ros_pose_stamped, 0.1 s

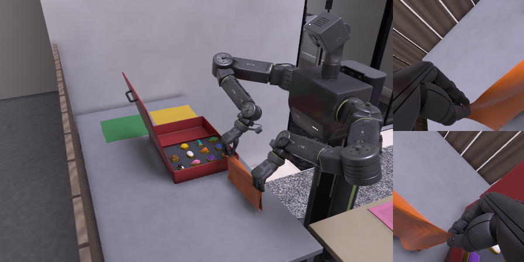R 418 -99 145, 1 0 -100, 100 0 1, 0, tips 11 31 106, 17 41 105, 4 44 106, -11 38 102, -23 40 92. L 418 132 144, 1 0 -100, -100 0 -1, 0, tips 12 -29 104, 17 -39 104, 4 -38 105, -11 -38 102, -23 -40 92. Base. Camera 978 946 951, -31 -80 -51, -93 37 -2
right_pose: {position: {x: 0.4182, y: -0.0988, z: 0.1445}, orientation: {x: 0.706, y: 0.708, z: 0.003, w: 0.004}}
right_gripper: {position: 0.0000}
right_thumb: {thumb_x: 0.0111, thumb_y: 0.0305, thumb_z: 0.1056}
right_index: {index_x: 0.0171, index_y: 0.0411, index_z: 0.1051}
right_middle: {middle_x: 0.0037, middle_y: 0.0441, middle_z: 0.1060}
right_ring: {ring_x: -0.0107, ring_y: 0.0383, ring_z: 0.1022}
right_little: {little_x: -0.0232, little_y: 0.0398, little_z: 0.0916}
left_pose: {position: {x: 0.4182, y: 0.1315, z: 0.1441}, orientation: {x: -0.707, y: 0.707, z: -0.004, w: 0.003}}
left_gripper: {position: 0.0000}
left_thumb: {thumb_x: 0.0124, thumb_y: -0.0289, thumb_z: 0.1044}
left_index: {index_x: 0.0172, index_y: -0.0391, index_z: 0.1044}
left_middle: {middle_x: 0.0036, middle_y: -0.0381, middle_z: 0.1049}
left_ring: {ring_x: -0.0106, ring_y: -0.0382, ring_z: 0.1024}
left_little: {little_x: -0.0232, little_y: -0.0399, little_z: 0.0915}
base: {forward: 0.0000, left: 0.0000, turn_left: 0.000}

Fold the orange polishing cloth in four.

right_pose: {position: {x: 0.4170, y: -0.0990, z: 0.1562}, orientation: {x: 0.706, y: 0.708, z: 0.001, w: 0.004}}
right_thumb: {thumb_x: 0.0134, thumb_y: 0.0460, thumb_z: 0.1007}
right_index: {index_x: 0.0166, index_y: 0.0342, index_z: 0.1024}
right_middle: {middle_x: 0.0039, middle_y: 0.0388, middle_z: 0.1035}
right_ring: {ring_x: -0.0107, ring_y: 0.0390, ring_z: 0.1022}
right_little: {little_x: -0.0233, little_y: 0.0400, little_z: 0.0916}
left_pose: {position: {x: 0.4161, y: 0.1309, z: 0.1558}, orientation: {x: -0.707, y: 0.707, z: -0.003, w: 0.003}}
left_thumb: {thumb_x: 0.0133, thumb_y: -0.0403, thumb_z: 0.1012}
left_index: {index_x: 0.0169, index_y: -0.0351, index_z: 0.1032}
left_middle: {middle_x: 0.0038, middle_y: -0.0358, middle_z: 0.1037}
left_little: {little_x: -0.0227, little_y: -0.0404, little_z: 0.0912}
base: {forward: -0.0001, left: 0.0000, turn_left: 0.000}
